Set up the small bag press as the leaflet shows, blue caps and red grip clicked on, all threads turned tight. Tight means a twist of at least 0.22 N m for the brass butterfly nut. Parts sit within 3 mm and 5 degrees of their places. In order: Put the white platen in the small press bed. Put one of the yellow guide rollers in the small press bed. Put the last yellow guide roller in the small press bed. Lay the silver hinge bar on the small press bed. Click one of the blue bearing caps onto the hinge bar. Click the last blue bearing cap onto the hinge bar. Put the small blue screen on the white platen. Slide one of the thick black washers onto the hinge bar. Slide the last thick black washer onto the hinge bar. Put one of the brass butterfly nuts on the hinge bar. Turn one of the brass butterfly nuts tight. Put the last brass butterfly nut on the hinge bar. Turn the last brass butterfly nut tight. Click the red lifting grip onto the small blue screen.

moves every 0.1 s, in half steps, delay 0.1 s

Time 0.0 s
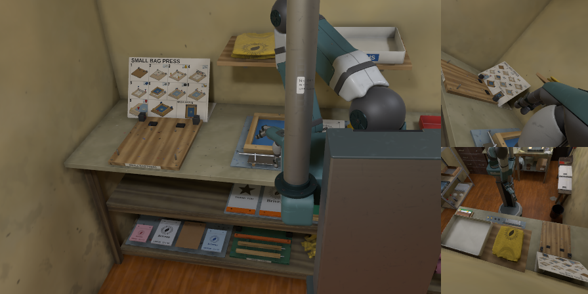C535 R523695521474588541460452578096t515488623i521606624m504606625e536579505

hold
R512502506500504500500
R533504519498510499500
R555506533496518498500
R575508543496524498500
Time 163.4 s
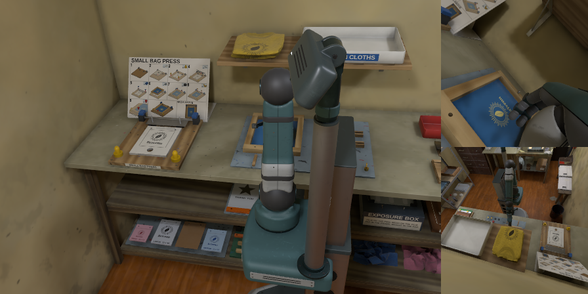C535 R536723590508598518504482598048t515516624i521578625m504579625e527619485

R496504503479474480500
R496504503481472481500
R496504503481472481500
R496504503480472483500
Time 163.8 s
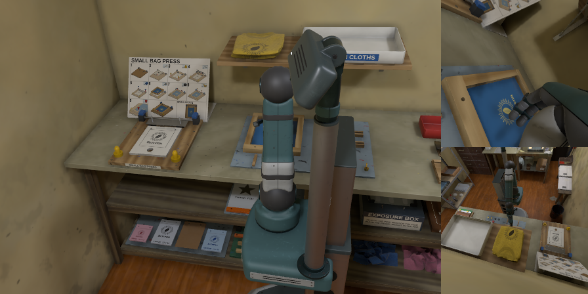C535 R536724590520598506484498599048t515516624i521578625m504579625e527620489

R496504503479472484500
R496504503479472484500
R497504501481470485500
R497504501481470485500
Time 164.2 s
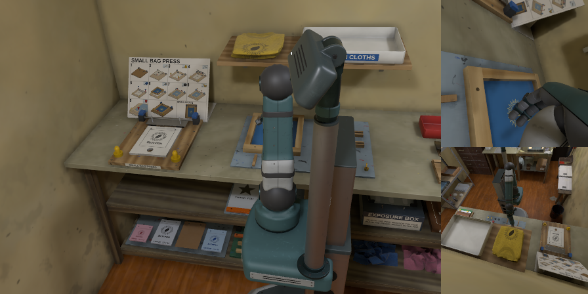C535 R536725590532595496464515592048t515516624i521578625m504579625e527620494

R497504501481468485500
R498504504480468487500
R497506501480468487500
R497504501480468490500
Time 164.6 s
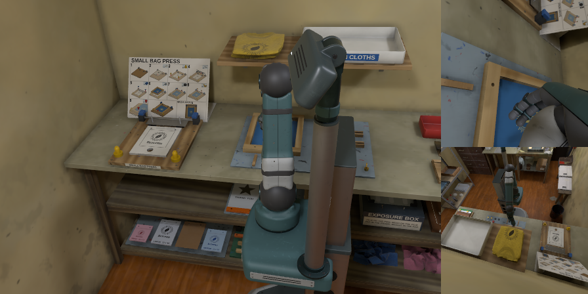C535 R536726590543590492447532578048t515516624i521578625m504579625e527622499

R498504499480468490500
R497504501481468493500
R497506501481468493500
R498504499481468493500
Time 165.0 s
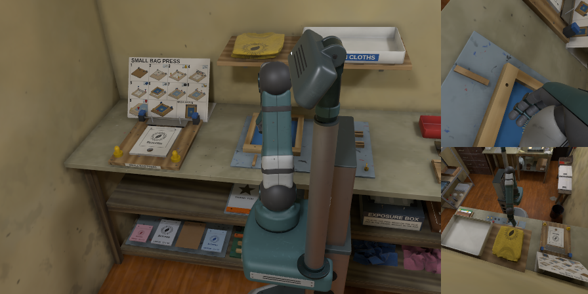C535 R536726590551585491434547558048t515516624i521578625m504579625e527623504

R500504500480466494500
R500504500480466494500
R500504500479466496500
R498504499481466497500
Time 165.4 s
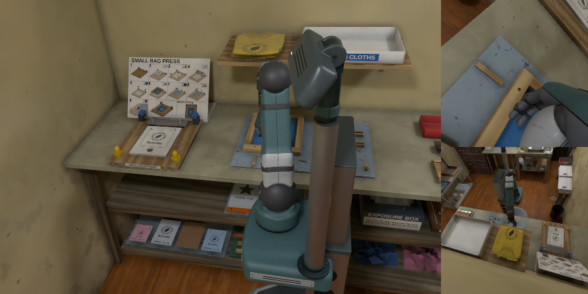C535 R536727590557582492424556534048t515516624i521578625m504579625e527625510

R498504499483466498500
R498504499482466500500
R501504498482466500500
R501506498484464501500
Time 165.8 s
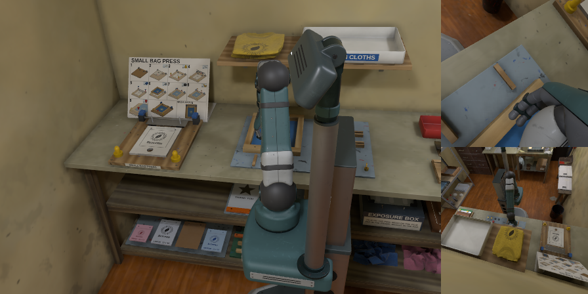C535 R535728590560580496420560506048t515516624i521578625m504579625e526627515

R501504498486464502500
R499504497487464503500
R500504500487464504500
R500504500487464504500
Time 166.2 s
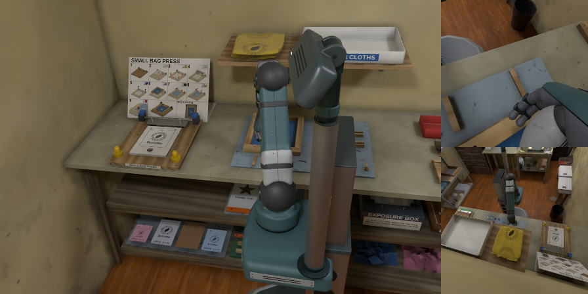C535 R535729590559581504422558478048t515516624i521578625m504579625e526629519

R501506498487464504500
R501504498487464507500
R501504498487464507500
R501504498486464509500
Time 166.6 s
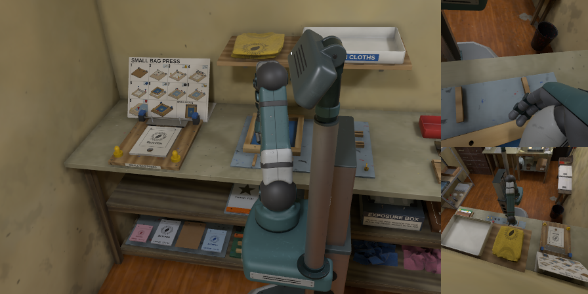C535 R535730590554584511429552453048t515516624i521578625m504579625e526631522

R500504500486464509500
R502504501486466511500
R503506499486466511500
R502504501487466511500
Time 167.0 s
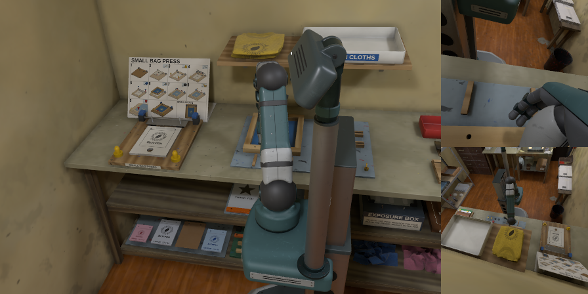C535 R535731590544588515441542431048t515516624i521578625m504579625e526633525

R500504500486466513500
R499504502486466513500
R499506502485468515500
R498506504484470514500
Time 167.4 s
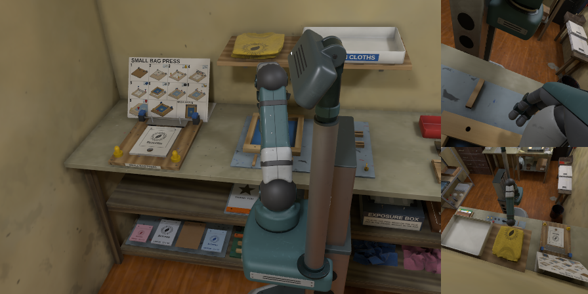C535 R535732590532594516457529415048t515516624i521578625m504579625e527636529

R497506505484474514500
R496506507486478511500
R495506504488484510500
R496504503493490505500
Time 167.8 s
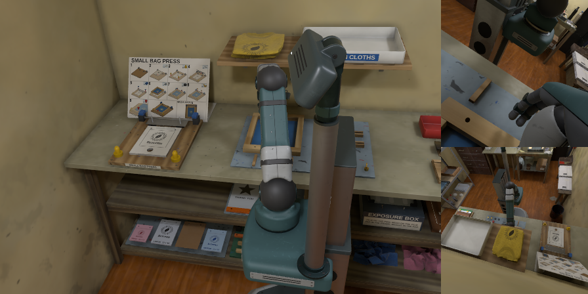C535 R535733591519598510472515405048t515516624i521578625m504579625e527640534

hold
hold
hold
R499500502497496501500
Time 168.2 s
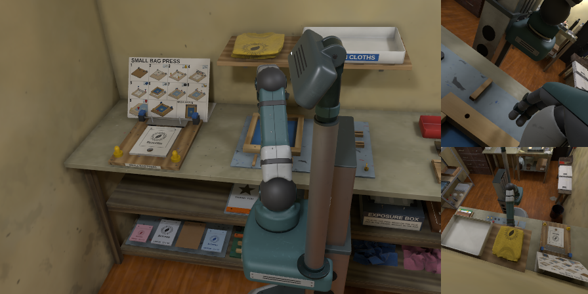C535 R534734591516598508476511404048t515516624i521578625m504579625e527641536

R499502502495494504500
R499502502
R499502502499498502500
hold
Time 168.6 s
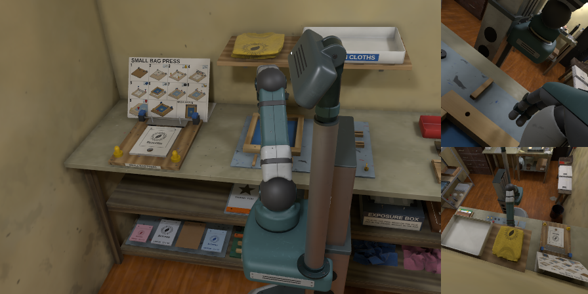C535 R534734592514599506479509403048t515516624i521578625m504579625e527642537

hold
R499514497
R497530496498500499500
R499538497
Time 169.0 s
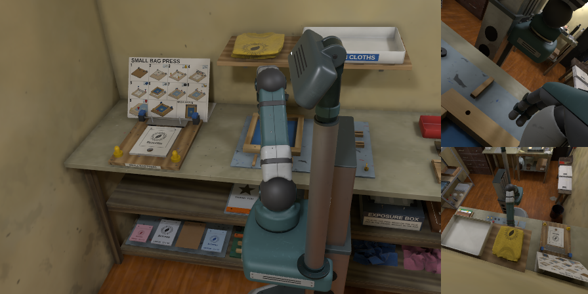C535 R534736591514599506479509403048t515516624i521578625m504579625e527642537

R500538500
R501530498
R500522500
R500512500
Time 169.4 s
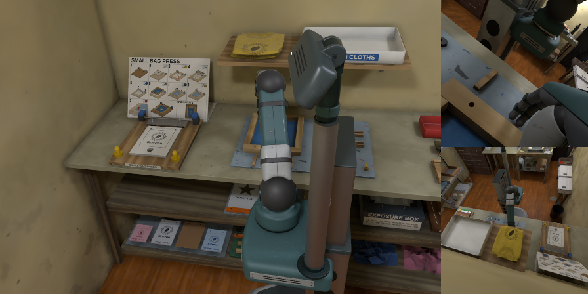C535 R533743591514599505479508403048t515516624i521578625m504579625e527645540

hold
hold
Rm500500501
Rt500505500i500495500m500496500
hold
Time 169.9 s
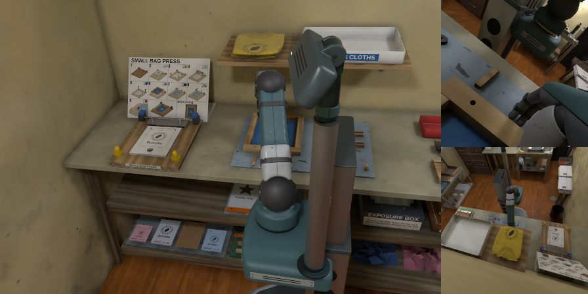C535 R534744591514599505479508403048t515516624i521578625m504578625e527646540

Rm500495500
Rt500504500i500496500m500496500
Ri500496500m500496500
Rt500503500i500496500m500496500
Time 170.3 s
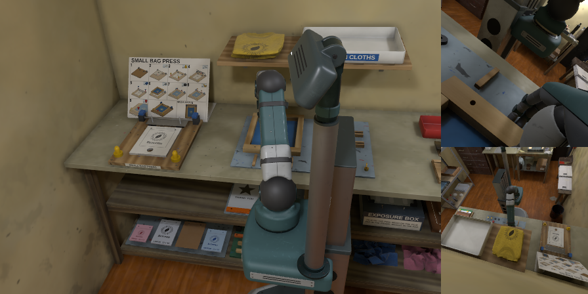C535 R533745591514599505479508403037t515521624i521572625m504573625e527646540

Rt500503500i500496500m500496500
Rt500503500i500496500m500496500
Rt500504500i500496500m500496500
Rt500498500i500501500m500496500
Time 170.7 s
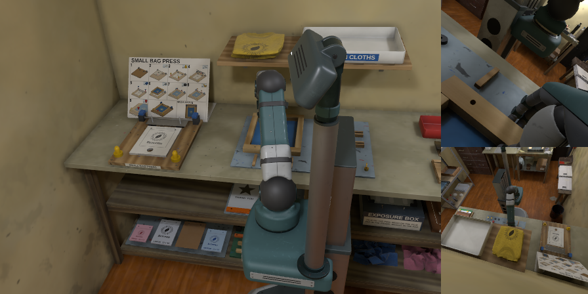C535 R533745591514599505479508403030t515523624i521568625m504568625e527646540

Rt501509498i500494498m500498499
Rt503529491i499482494m501492497
Rt505546479i499471488m501486494
Rt506548475i499468486m501484493
R500496500t507548474i500467485m500483493
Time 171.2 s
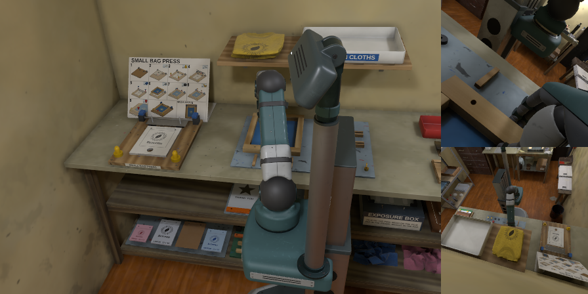C535 R533745591514599505479508403026t514526624i517566624m504567625e527646541

R500486500504500500500
R501474498507500499500
R499464497509500500500m501483493
R498460499512500499500
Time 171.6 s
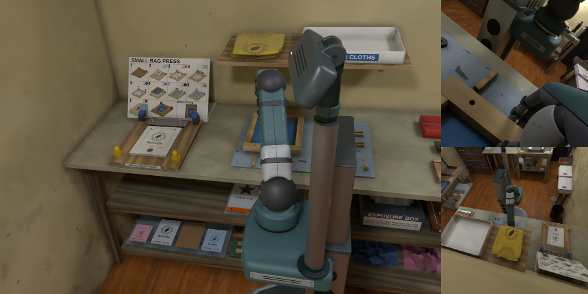C535 R534741591514599507479510403026t516525624i522565625m504566624e527644539

R498462499512500499500
R499470497510500498500
R498482499t507549473i497469486
hold
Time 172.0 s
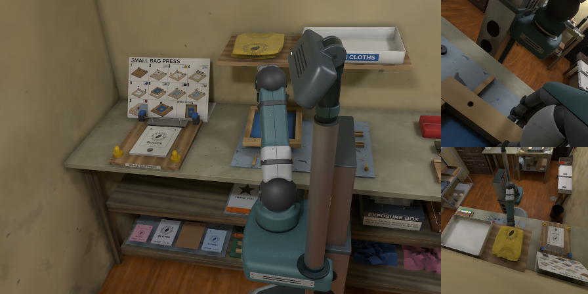C535 R534735591515598513479516404026t515525624i522565625m505566624e527639534

R497498501503500499500
hold
hold
R500498500
R493498501507498499500
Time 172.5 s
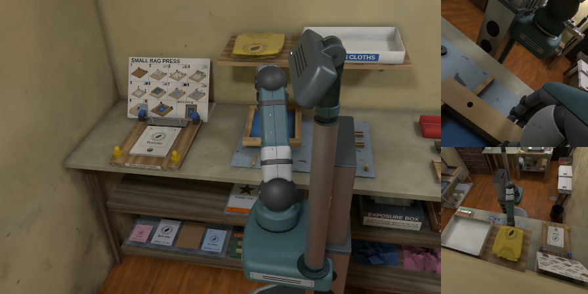C535 R533734591515598513479516404026t515525624i523565625m505566624e527639533

R481496502513496500500
R464494504521492499500
R449494507527488500500
R435494509531486500500
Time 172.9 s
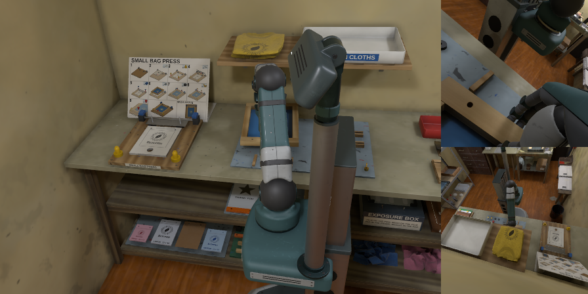C535 R530734592514597521482523404026t515525624i523565625m505566624e525637530

R418490510534486500500
R406484512531488500500
R399480513525494499500
R397478512521498499500t508550473
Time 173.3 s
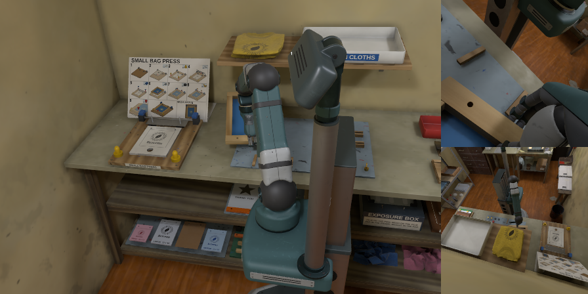C535 R513732595511590542491543410026t515525624i523565625m505566624e519632522

R397476512518502500500
R397476512518504500500
R397476512517504502500
R399476513516508504500
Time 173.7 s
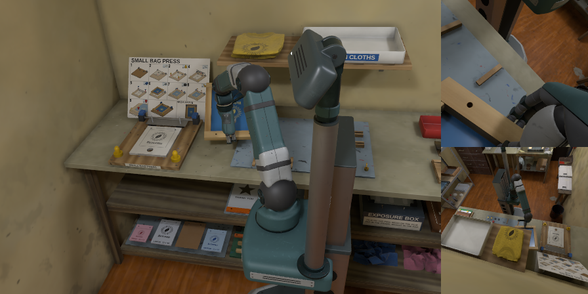C535 R491728598512585552490553416026t515525624i523565625m505567624e511631520

R404478511516516504500
R425482511513526505500
R454490506510532503500
R480494503506536501500t509550472
